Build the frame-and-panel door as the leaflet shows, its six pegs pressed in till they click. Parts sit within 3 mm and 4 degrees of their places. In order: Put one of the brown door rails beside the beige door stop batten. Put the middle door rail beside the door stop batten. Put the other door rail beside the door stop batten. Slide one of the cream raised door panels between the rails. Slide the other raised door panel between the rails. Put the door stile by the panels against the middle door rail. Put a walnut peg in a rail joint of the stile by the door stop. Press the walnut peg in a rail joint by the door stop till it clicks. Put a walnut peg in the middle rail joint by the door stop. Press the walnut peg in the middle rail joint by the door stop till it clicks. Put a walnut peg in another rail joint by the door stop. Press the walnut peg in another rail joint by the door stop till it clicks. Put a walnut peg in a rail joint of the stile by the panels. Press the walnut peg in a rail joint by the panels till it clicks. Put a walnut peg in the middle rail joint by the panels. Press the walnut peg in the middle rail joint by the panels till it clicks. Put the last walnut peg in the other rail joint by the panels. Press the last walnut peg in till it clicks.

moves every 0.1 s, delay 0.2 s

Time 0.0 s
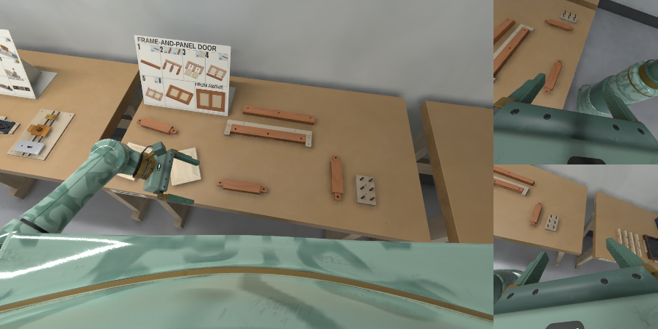C562 R628634258521562575590457510110e636532236 L459656316576565499497503400110e395600251

hold
R499500500
R496500503500497499500
R491501507500492497500
R485502511499487495500
R478502514499481493500
R472502518500476490500
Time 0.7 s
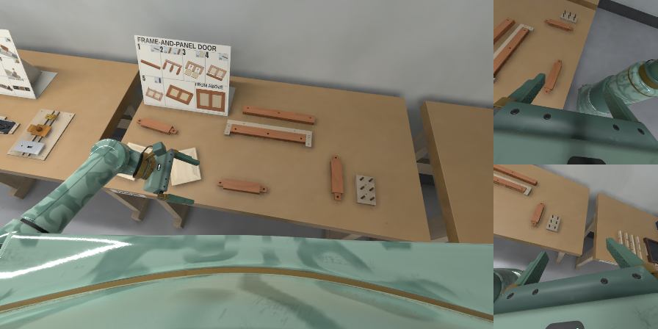C562 R626634260517562577587454517110e636533236 L459656316576565499497503400110e395600251

R466501521502471487500
R461500523504466484500e500503494 Le500500500
R457498524506462480500e500503494
R453497524509457476500e501505496
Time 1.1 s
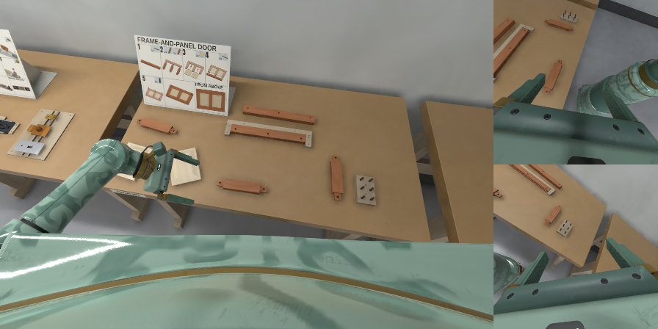C562 R613635268499560580567441545110e636534235 L459656316576565499497503400110e395600251

R451495523513454473500e500506498
R450494522517451469500e500507498
R451494520522449465500e500507499
R453494518527447461500e500508499
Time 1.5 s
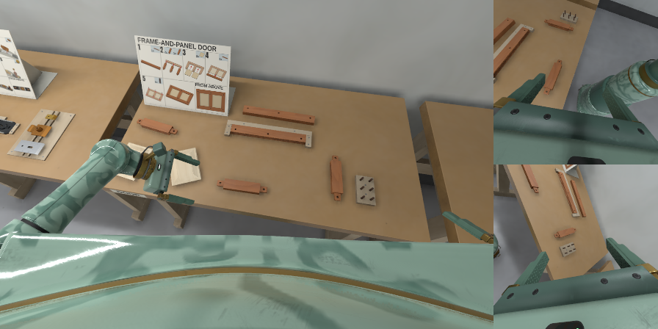C562 R594634278469553579507419558110e636537233 L459656316576565499497503400110e395600251

R457494516531446459500
R463495515535446457500
R469497515540446454500
R477499518543447453500
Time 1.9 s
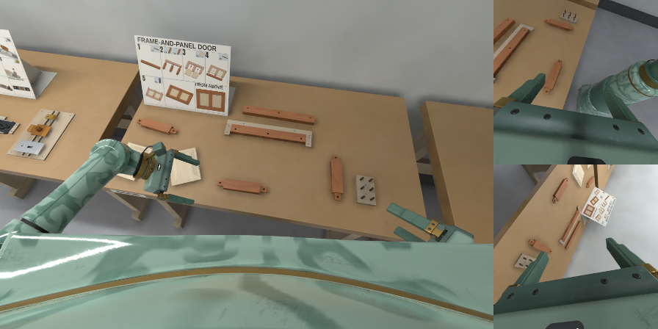C562 R575631285443550565434425499110e635539234 L459656316576565499497503400110e395600251

R484499521545448453500
R491499525545450452500
R497498529546452452500
R504496533545454452500
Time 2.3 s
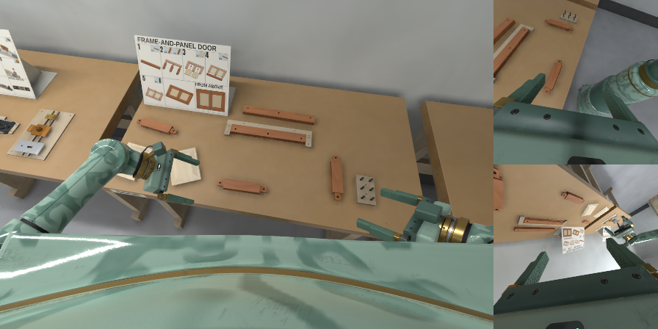C562 R567631293435556550441503419110e635543236 L459656316576565499497503400110e395600251

R509493537543458452500
R513489542540461452500
R515484543537464454500e500499513
R516480543534468456500
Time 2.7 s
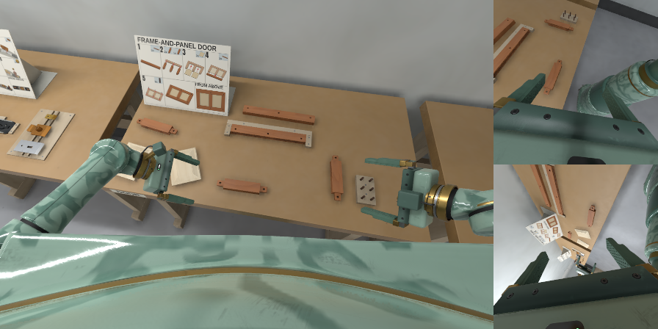C562 R568628308447567552524571434110e635545239 L459656316576565499497503400110e395600251

R517475544533472456500
R516473540529476459500
R514472535524481465500
R512474530520485470500
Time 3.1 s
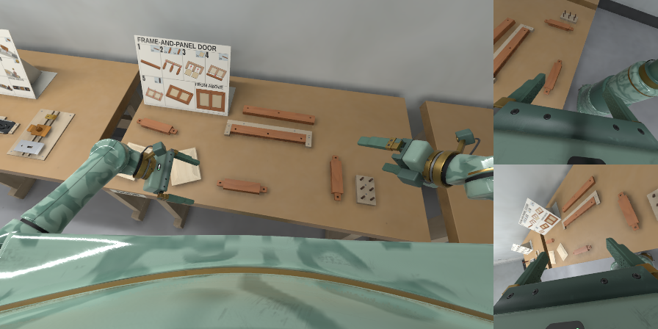C562 R575620325465568565584553491110e634545243 L459656316576565499497503400110e395600250

R511476524517489474500
R509480519513492480500
R506485513509494485500
R503491507505497492500
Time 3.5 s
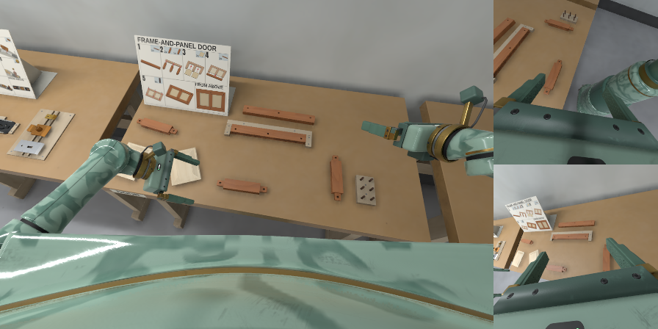C562 R580610337477560577597512520110e634545245 L459656316576565499497503400110e395600250

R501495503502499497500
hold
hold
hold
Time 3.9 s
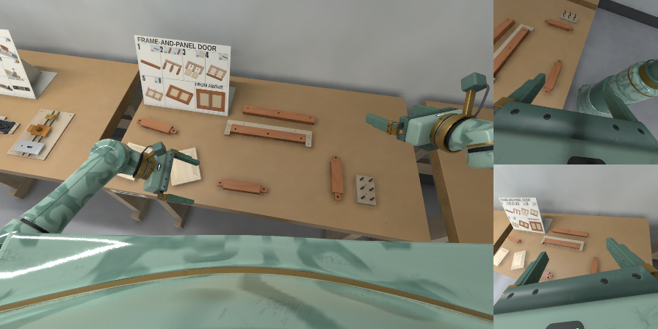C562 R581607340480558579597500524110e634544246 L459656316576565499497503400110e395600251

hold
L499499501502502501500
L498499502506504502500
L496499504510507504500e496496504
L494499507514511506500e493494506
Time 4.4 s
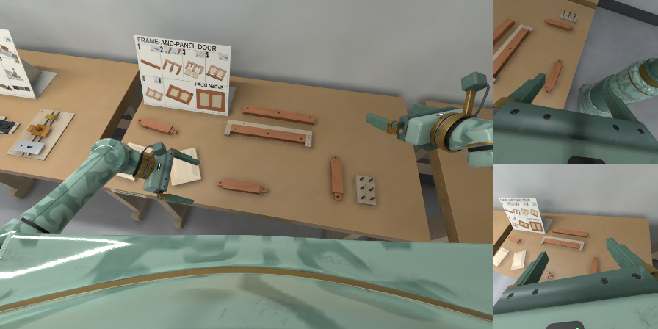C562 R581607340480558579597500524110e634544246 L459656316575566499494506400110e395600251

L491499510518514508500e492492509
L490498511521518509500e491492509
L487497513525522511500e490489510
L485496515528526513500e488488511
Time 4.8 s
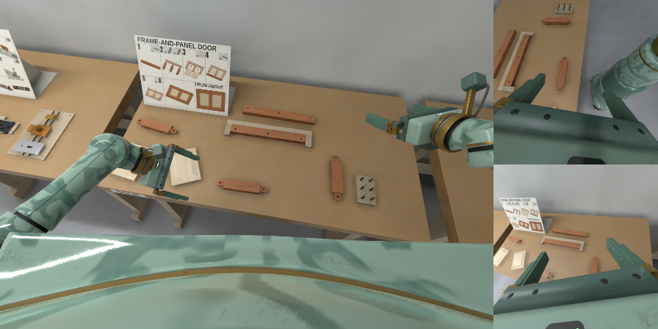C562 R581607340480558579597500524110e634545246 L456655320568574502473528408110e392597254

L483494518530529515500e487485512
L482492520532532516500e486484512
L480490521533535518500e485481511
L478488521534539520500e484480511
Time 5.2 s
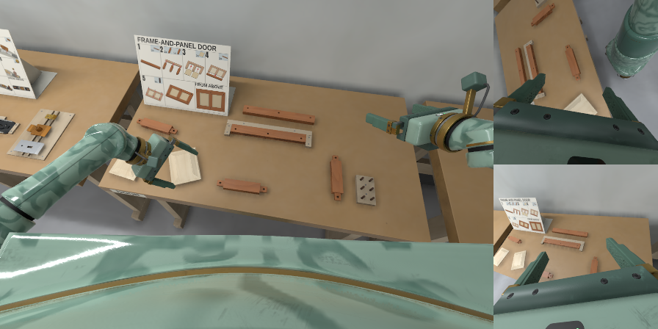C562 R581607340480558579597500524110e634545246 L449653327554584511433550446110e387591259

L476484522535542523500e484478510
L476482522534545525500e484477509
L476479522533546527500e484475508
L477477521532548529500e484475506
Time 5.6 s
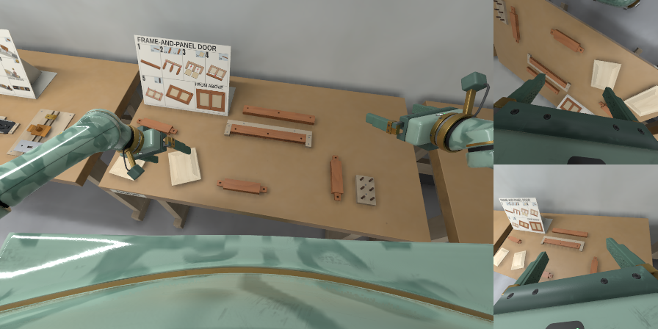C562 R581607340480558579597500524110e634545246 L439647337537589528407533518110e380582263

L478475519531548531500e484474504
L479474517530548532500e484474502
L480473514528547533500e485473500
L482472511526547535500e486474498
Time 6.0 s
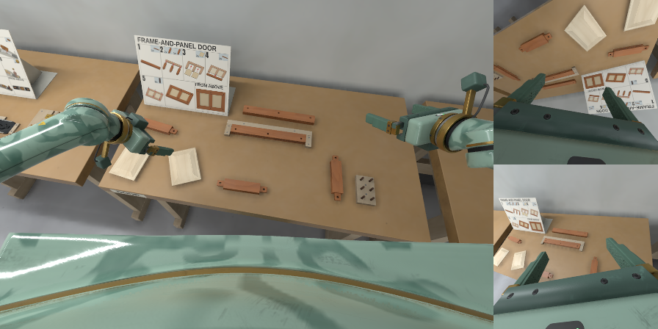C562 R581607340480558579597500524110e634544246 L430637345523585547442473577110e373571264

L483472508524545536500e487474496
L485474505522543536500e488476494
L487474503521541536500e489477493
L489475500520539535500e490479491
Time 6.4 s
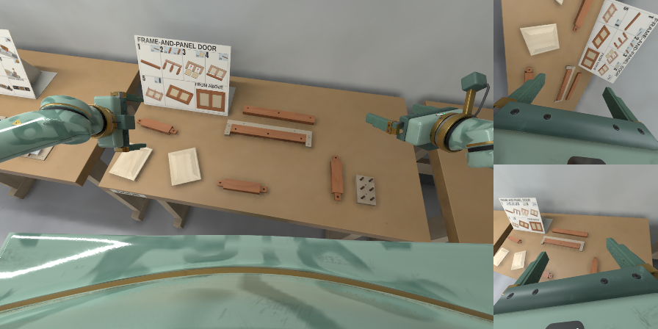C562 R581607340480558579597500524110e634545246 L423626348517576563520435573110e367561263

L491477497518536533500e491480490
L493479496516533532500e492482490
L494482495515529530500e493484490
L495484494514527528500
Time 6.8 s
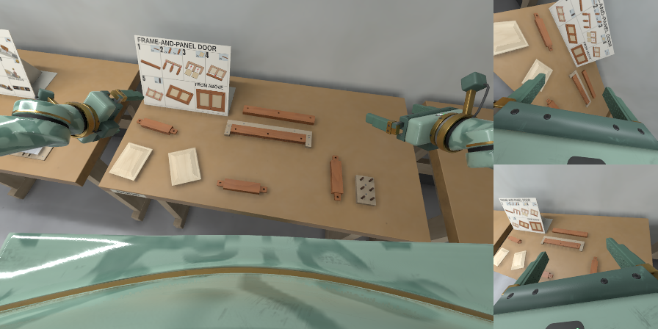C562 R581607340480558579597500524110e634545246 L419616348518567572579447529110e364552259

L497485493512524524500
L498487493510520521500
L498490494509517519500
L499492495508514515500
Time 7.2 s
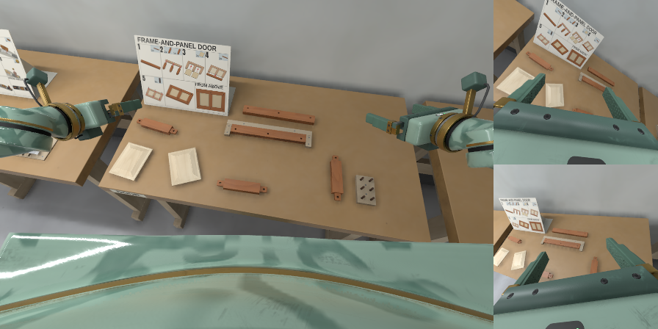C562 R581607340480558579597500524110e634544246 L417610345521561577597478491110e361547254

L499493496506511512500
L499495496504507508500
L499497498502504505500
L500499499501502502500
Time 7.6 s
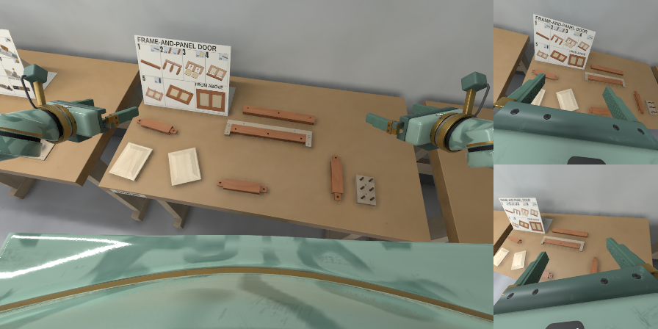C562 R581607340480558579597500524110e634544246 L417607343522558579596498474110e360545251

hold
hold
hold
R500502499 L500502500
R500506499e500505501 L500506499e500505501
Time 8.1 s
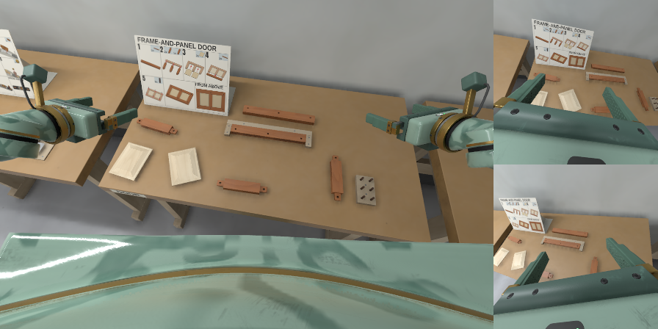C562 R581607340480558579597500524110e634544246 L417607343523557579596500472110e360545251

R500510500e500511500 L500511499e500511500
R500514500e500517499 L500514500e500517499
R500519499e500521499 L500518500e500521499
R500523500e500524499 L500522500e500524499
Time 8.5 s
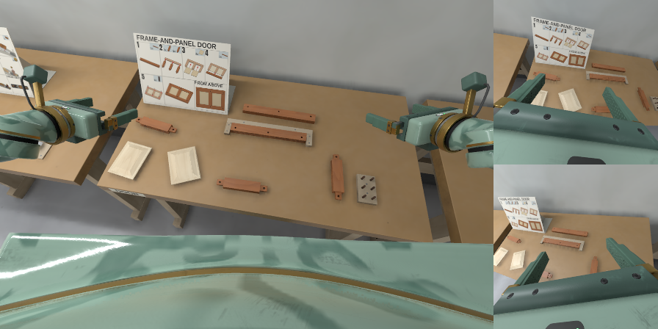C562 R581607340480558579597500524110e634544246 L417607343523557579596500472110e360545251

R500526500e499526501 L500527500e500526500
R500529500e499526501 L500528500e501526501
R500523500e500522500 L500523500e500522500
R500518500e500520499 L500519500e500520499
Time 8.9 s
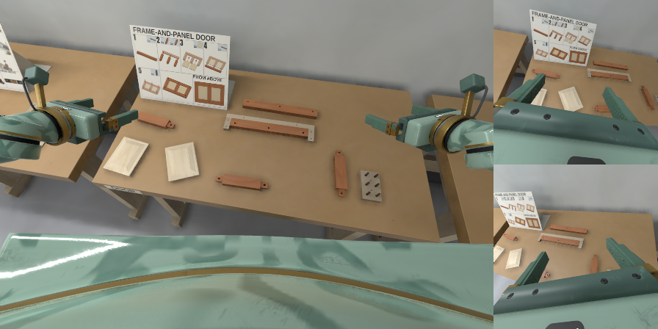C562 R581609339480558579597500524110e634546246 L417609343523557579596500472110e360546251

R500517499e500519499 L500517499e500519499
R499519499e500519500 L500518499e500519500
R499518500e500519500 L500518500e499519500
R500520500e500521500 L500521500e500521500
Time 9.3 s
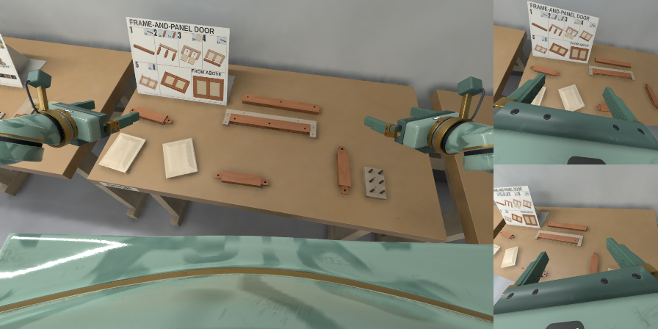C562 R581609339480558579597500524110e634546245 L417609343523557579596500472110e360547251

R501521500e500521500 L500521500e500521500
R500520499e500520500 L500519500e500520500
R500519499e500520500 L500519499e500520500
R500519500e500520500 L499520499e500520499
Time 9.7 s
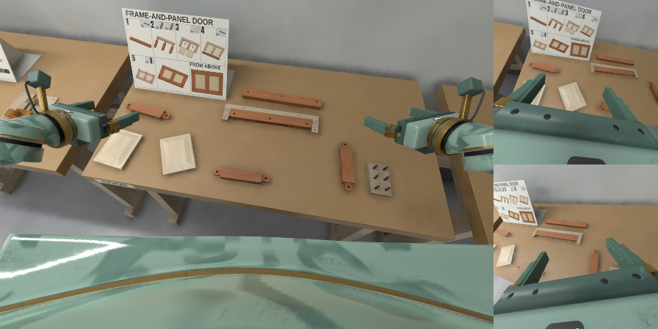C562 R581609339480558579597500524110e634546245 L417609342523557579596500472110e360547251

R500518500e500519500 L499518500e500519500
R500518500e500519500 L500518500e500519500
R500518500e500519500 L501518500e500519500
R500518500e500518500 L500517500e500518500
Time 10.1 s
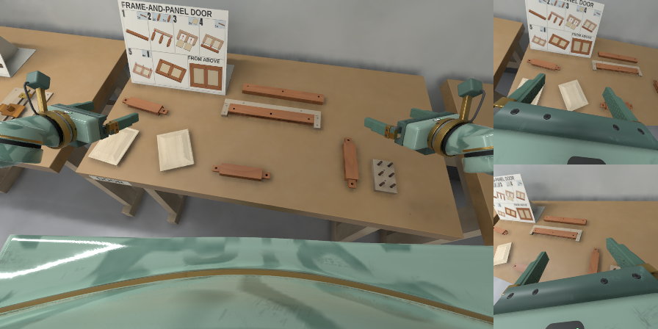C562 R581609338480558579597500524110e634547244 L417609342523557579596500472110e360547250

R500516500e500516500 L500515500e499516500
R500516499e501517500 L500517499e499516500
R500520499e501520500 L500521499e500520501
R500522500e500522501 L500522500e500522500
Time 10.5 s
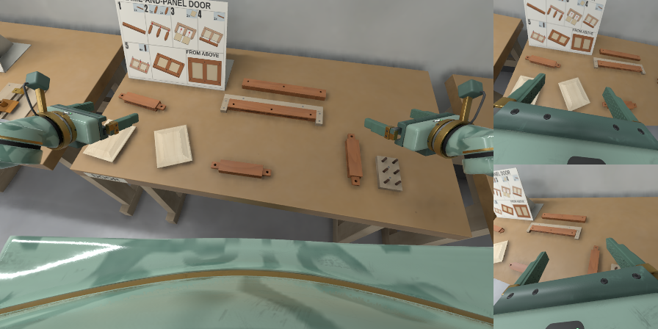C562 R581609338480558579597500524110e634546244 L417609341523557579596500472110e360547249

R500519500e500520501 L500519500e500520500
R500519500e500519501 L500519500e500520501
R500520500e500520501 L500520500e500520501
R500519500e500519500 L500519500e500519501
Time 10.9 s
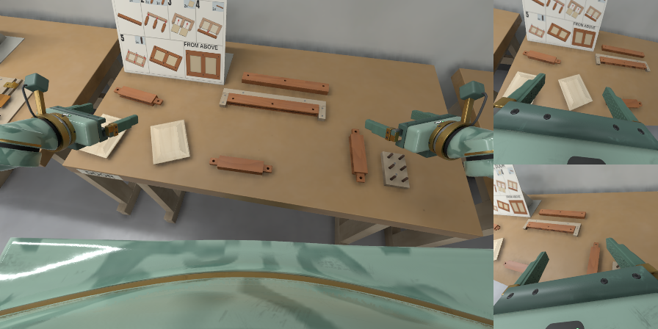C562 R581609337480558579597500524110e634546243 L417609340523557579596500472110e360546248

R500517500e501517500 L500516500e499517500
R500518499e501518500 L500518499e499518500
R500518499e501519500 L500518499e499519500
R500515499e501518499 L500515500e499518499
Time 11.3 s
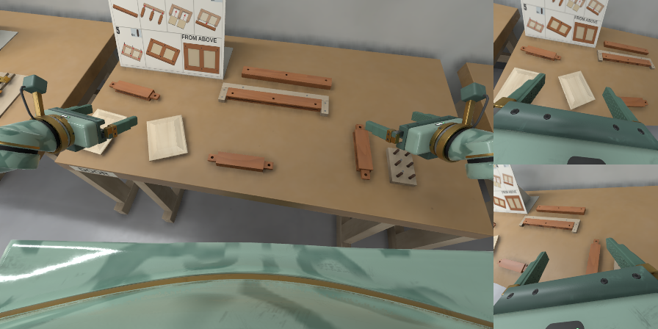C562 R581608335480558579597500524110e634546242 L417608339523557579596500472110e360546247

R500510500e501513499 L500510500e499513499
R500505500 L500505500
L500501500
hold
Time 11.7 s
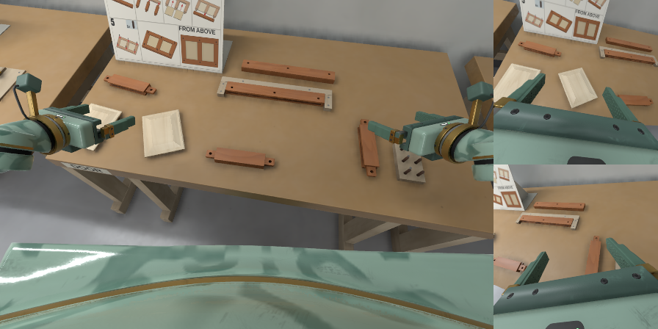C562 R581606334480558579597500524110e635545240 L417606337523557579596500472110e359545246

hold
hold
hold
R480509489501492500460
R461518479502484500500
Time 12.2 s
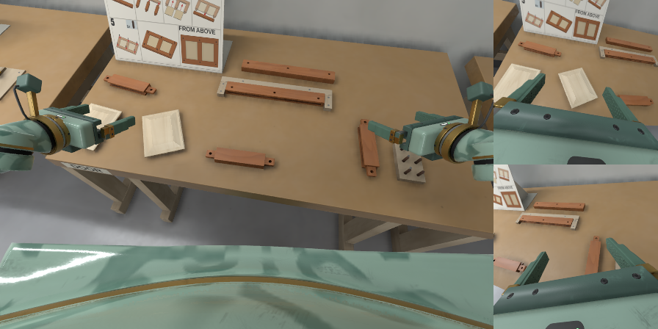C562 R581607334480558579597500524110e635545240 L417607337523557579596500472110e360545246

R451523474502480500500
R451523474502480501500
R451523474502480502500
R451523474502480502500
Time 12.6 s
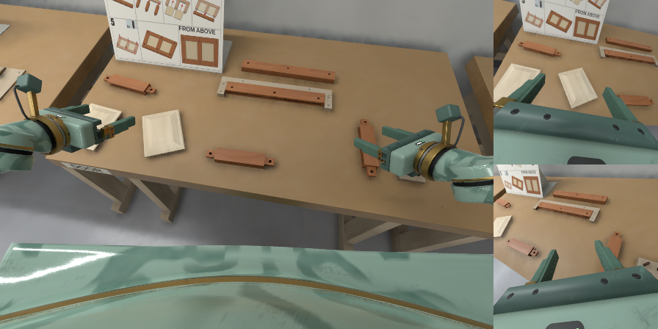C562 R563615325461555574588499547070e633552242 L417607337523557579596500472110e360545246

R451522474502480501500
R452522474501480501500
R453522475501480502500
R453523475501480502500
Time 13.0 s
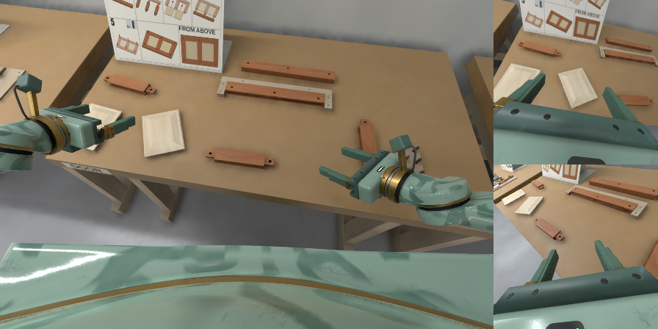C562 R543625314441553561571499570070e629563246 L417607337523557579596500472110e360545246

R456525478501482502500
R462525483501485501500
R472524491500490500500
R481522497500495500500
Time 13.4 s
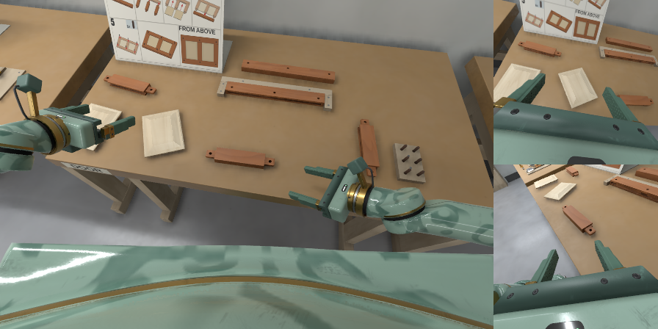C562 R525635305426550545551499586070e623573253 L417607337523557579596500472110e360545246

R489515499500498500500
R495507500
R499502500
hold
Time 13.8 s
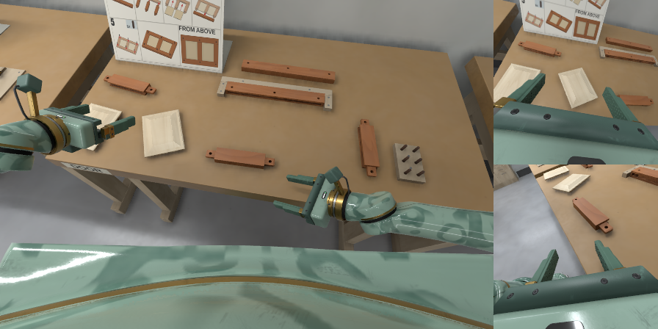C562 R519641305424550541547499588070e618578256 L417607337523557579596500472110e360545246

hold
hold
R487499515498495499500
R474498530497490497500
R468497539497487495500
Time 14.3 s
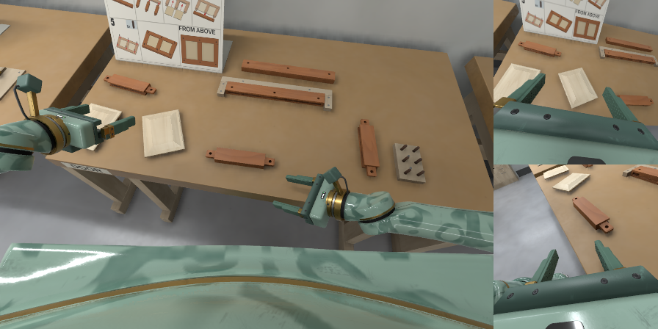C562 R519642305424550540547500588070e617578260 L417607338523557579596500472110e360545246

R469498538497487494500
R470497536498488494500
R471497535499488494500
R473497533499489494500
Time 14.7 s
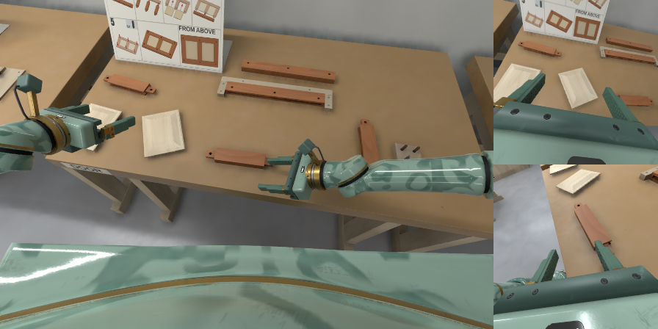C562 R505641320421556524530501595070e601566289 L417607337523557579596500472110e360545246

R477497528500491495500
R485498518500495497500
R493499508500497498500
hold
